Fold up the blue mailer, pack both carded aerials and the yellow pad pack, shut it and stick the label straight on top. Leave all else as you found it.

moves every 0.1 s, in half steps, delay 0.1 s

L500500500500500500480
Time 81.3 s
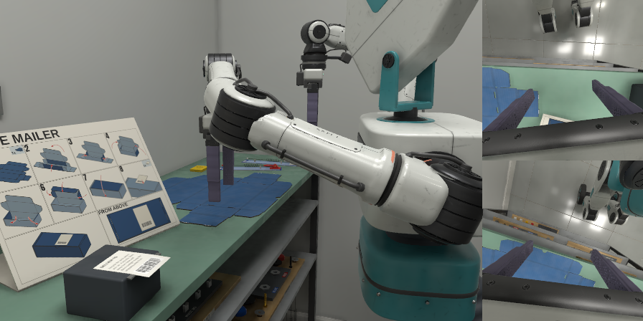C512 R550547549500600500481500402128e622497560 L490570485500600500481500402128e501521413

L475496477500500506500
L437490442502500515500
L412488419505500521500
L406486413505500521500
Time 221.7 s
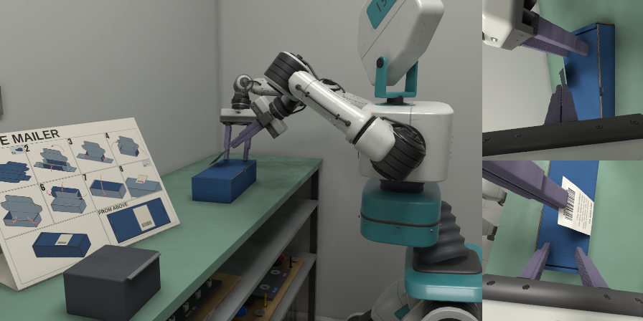C512 R497580620490594467404500529057e578525647 L495565601425561525558579481000e527507513

L518532495
L514528497
L511528497
L507526498
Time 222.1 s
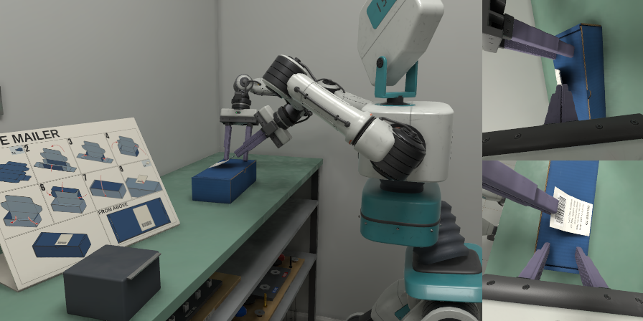C512 R497580620490594467404500529057e578525647 L499572600425561525558579481000e527508514

L504522498
L503520500499500499513
hold
L500504500500500500500
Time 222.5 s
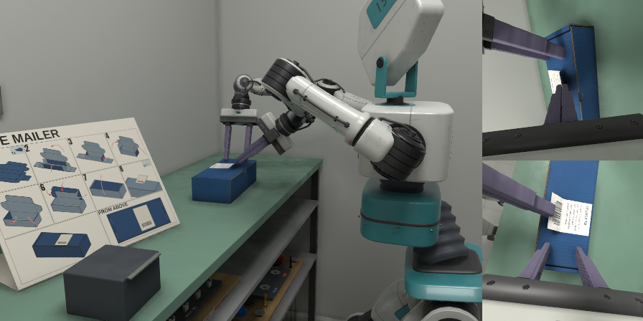C512 R497580620490594467404500529057e578525647 L499576599425562525559579481000e526510515

hold
L501500499
L513500495
L525498493
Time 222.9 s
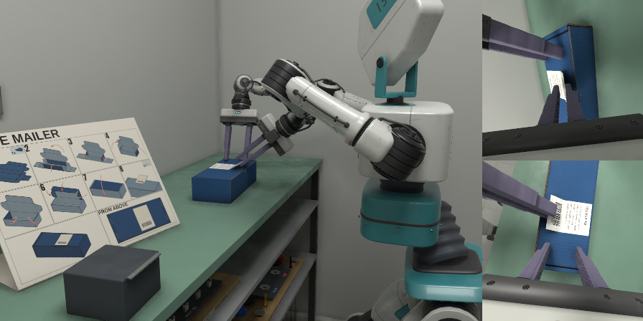C512 R497580620489594467404499529056e578525647 L500576599425562525558579481013e526510515

L534494490
L529486483
L501468455501504493500e489472441
R500502500 L468452422505506486527
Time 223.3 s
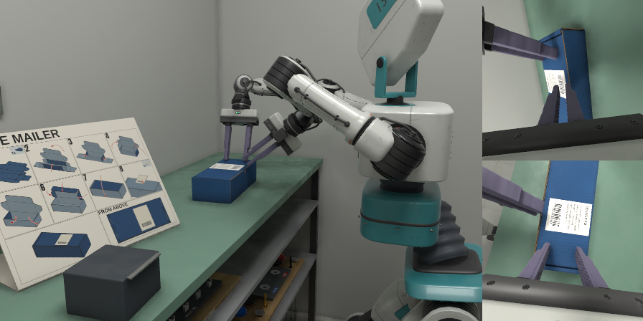C512 R497580620489594467404499529057e578525647 L506575596425561526558579481013e528508515

R500490500 L454448406503506479500
R498480496503500497500 L449454404500506473500
R490482466515500495500 L448458403499506472500
R482494434527500492500 L446464402499506469500
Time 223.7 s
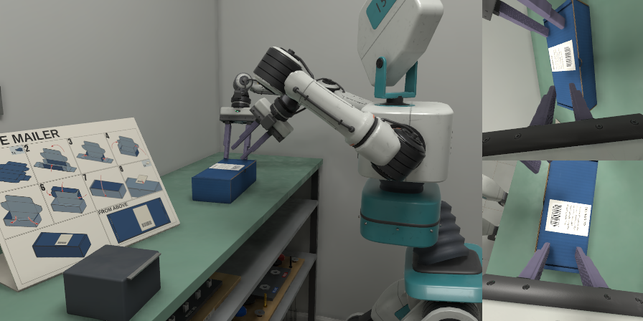C512 R497578619490594468404500529057e577525646 L497564578437571530568570479039e520504486

R480504427525500493500 L445468400497504468500
R484512444518500495500 L449474407497504470500e504524414
R492518471 L469484445
R497520489 L489494482498500496500
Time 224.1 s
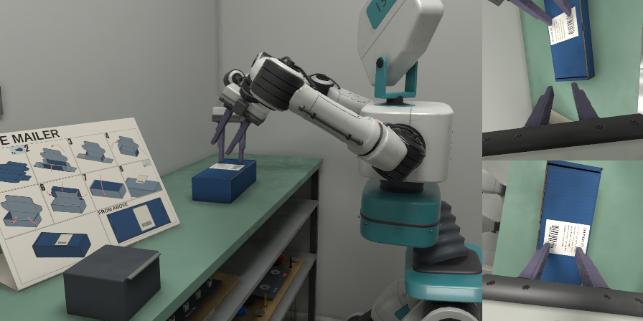C512 R492578606495599484404500529057e569520633 L485557557456584532582552475040e518510461

R500514500
R500504503
R500496503
R498486496
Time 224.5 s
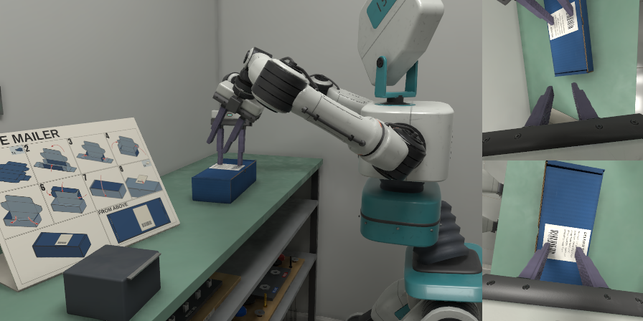C512 R492580604495599485404500529056e568521633 L484556554458585531583550475040e519511459

R488486459 L500500500
R480496427
R484510444e480498463
R495518482
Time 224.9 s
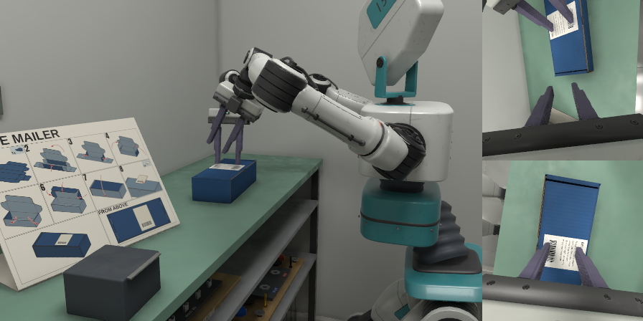C512 R490578596496599485404500529057e565520627 L484556554458585531583550475040e519511459

R500512500
hold
R500494503
R502486504500500500460
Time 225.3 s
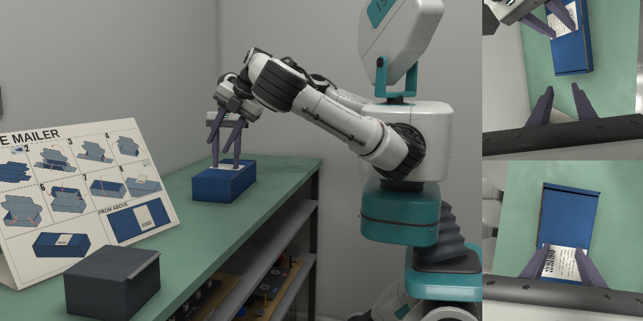C512 R489580594495599485404500529057e564520625 L484556554458585531583550475040e519511459

R506486520500500500460
R511494535500500500460
R508500529
R503500511500500500460
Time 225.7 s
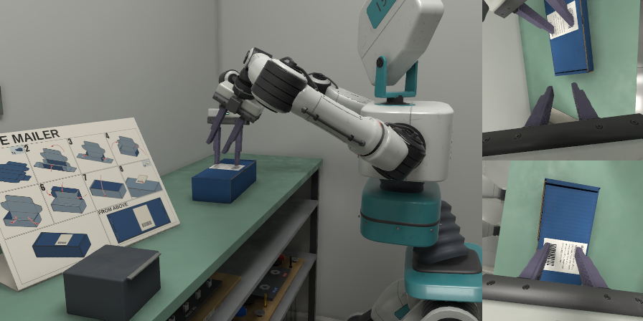C512 R490578599495599485404500529036e566519629 L484556554458585531583550475040e519511459

R500500500501500499475
hold
hold
R500502500
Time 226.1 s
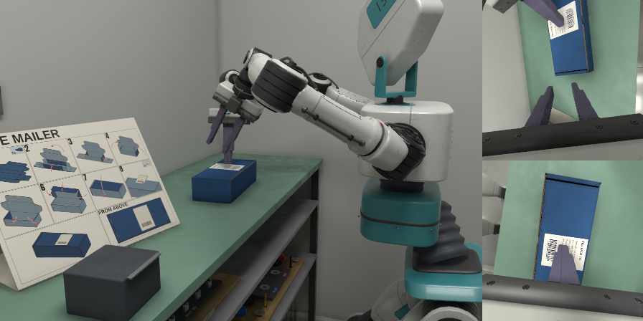C512 R491578599496599485404500529000e566519628 L484556554458585531583550475040e519511459

R500510500
R500518500
R499514501
hold
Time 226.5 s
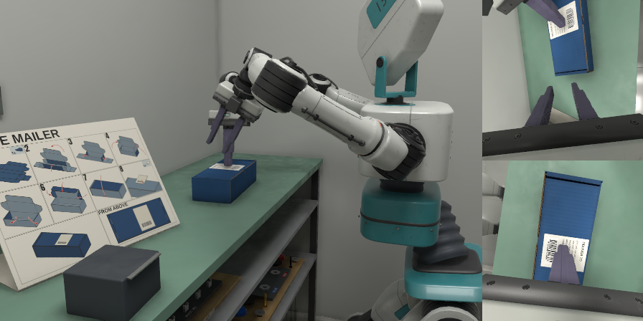C512 R491580599496599485404500529000e566520629 L484556554458585531583550475040e519511459

R500494500
R500484500
hold
R500494500
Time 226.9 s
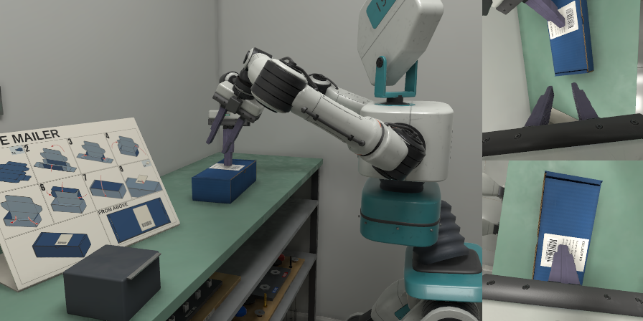C512 R490578599496599485404500529000e566520628 L484556554458585531583550475040e519511459

hold
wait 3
L500502500
L501502499
hold
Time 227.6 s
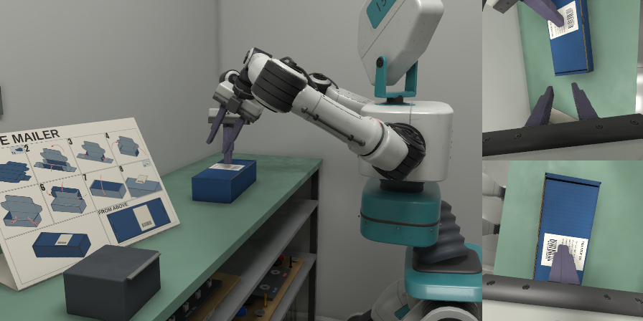C512 R491578599496599485404500529000e566519628 L484556554458585531583550475040e519511459

hold
hold
R511468526502500504540
R523438551503500506500
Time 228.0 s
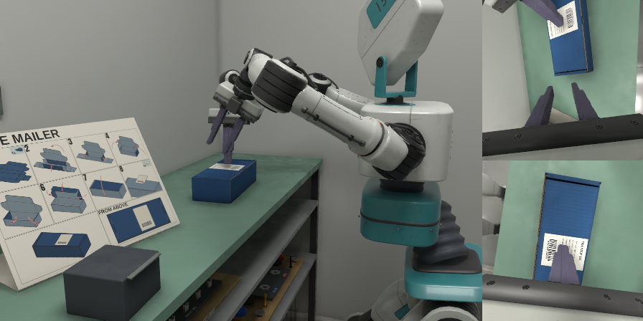C512 R491578600496599485404500529000e566519628 L484557554458585531583550475040e519511459

R528430564504500504500
R528438567507500504500
R528444572507500504500
R528450572506500503500 L501500501
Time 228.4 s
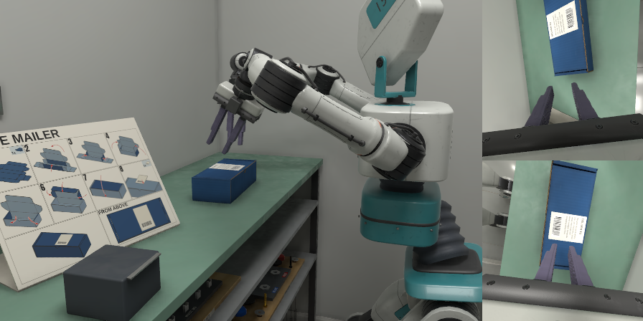C512 R497563614491599490405494529036e574513635 L484557554458585531583550475040e519511459

R517472546
hold
hold
R500500500
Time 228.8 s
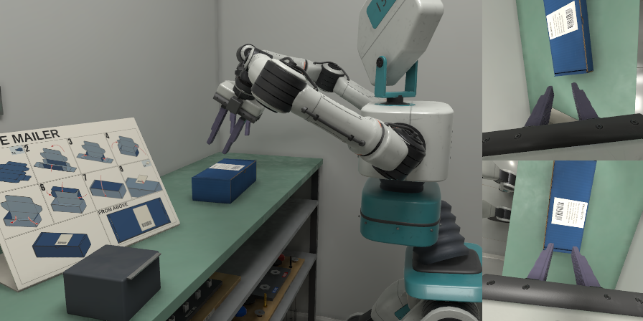C512 R500558622490599491405493529040e579511639 L484557554458585531583550475040e519511459

hold
hold
hold
hold
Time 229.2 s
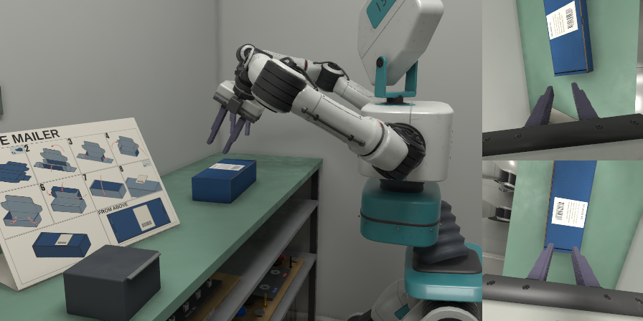C512 R500558622490599492405493529040e578511639 L484556554458585531583550475040e519511459

hold
hold
hold
hold
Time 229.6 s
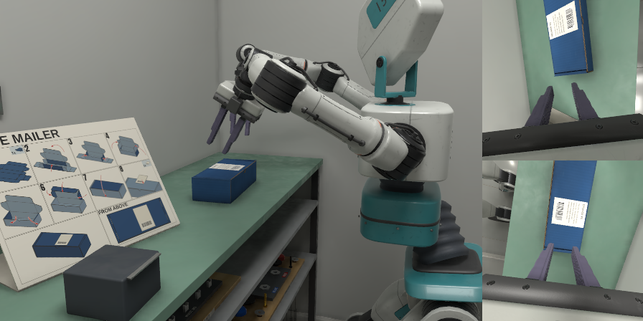C512 R500558622490599492405493529040e578511638 L484556554458585531583550475040e519511459

hold
hold
hold
hold
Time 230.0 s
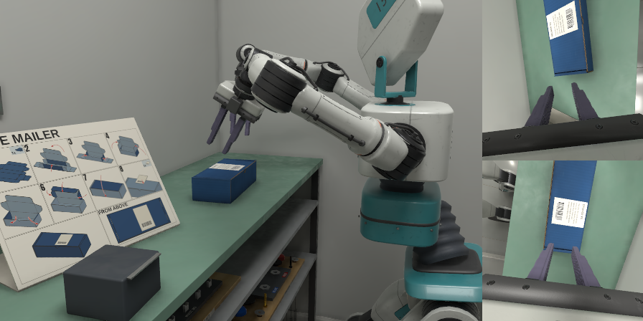C512 R500558622490599492405493529040e578511638 L484556554458585531583550475040e519511459

done
